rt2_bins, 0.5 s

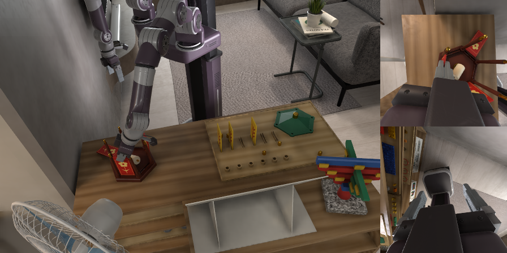R 329 -117 170, 0 -1 -100, 0 -100 1, 94. L 582 364 143, 36 -35 -86, -69 -73 0, 3. Base. Camera 769 1152 996, -40 -60 -70, -77 63 -10

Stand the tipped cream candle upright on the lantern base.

0 128 128 128 128 128 128 0 128 128 128 129 128 128 206 128 128 128
